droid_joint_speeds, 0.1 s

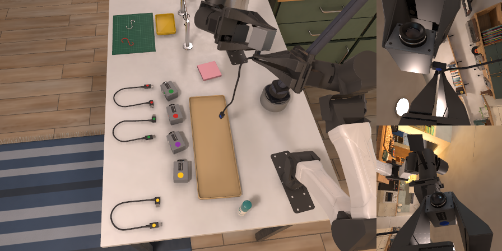R joints 48 -6 125 -71 28 99, 147 50 386, -41 85 32, -32 -46 83, 45. L joints 98 -55 135 -15 165 32, 193 102 386, 92 -37 11, 29 48 -83, 6. Camera 453 488 859, -12 -47 -87, -97 24 1

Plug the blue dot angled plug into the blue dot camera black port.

[0.00, 0.00, 0.00, 0.00, 0.00, 0.00, 0.54, -0.01, -0.01, 0.00, 0.07, -0.01, 0.12, 1.00]
